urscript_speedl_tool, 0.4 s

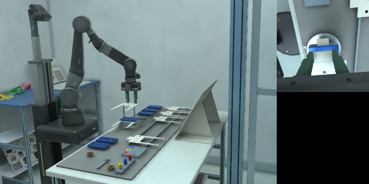R -58 435 1751, 0 100 0, 91 0 -42, 39. Base. Camera 585, -1 21 98, 100 4 0

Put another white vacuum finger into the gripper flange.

speedl(in_tool([0.000, -0.001, 0.018, 0.00, 0.00, 0.00]), a=5)
rq_move(252)
set_base([0.000, 0.000, 0.000])
